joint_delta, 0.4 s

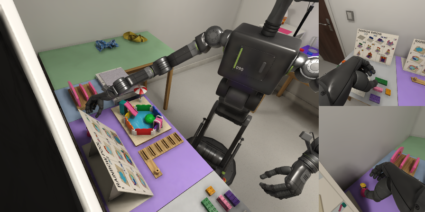R joints 29 43 -13 68 8 -56 102, 587 -573 137, 61 8 -79, 11 -99 -1, 44, tips 15 18 124, 21 76 126, 4 77 125, -13 77 122, -28 79 109. L joints 42 69 -48 115 58 -42 76, 489 242 263, 16 -62 -77, -97 -26 0, 18, tips 15 -30 125, 21 -63 125, 4 -63 126, -12 -63 122, -27 -65 109. Torso joints 383. Base. Camera 965 69 884, -61 -38 -70, -58 81 8

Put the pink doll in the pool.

R524475476430469546525499t500500500i500500500m500500500r500500500l500501500 L501500500500502500499499t500500500i500500500r500500500l500500500 T499 B500500500
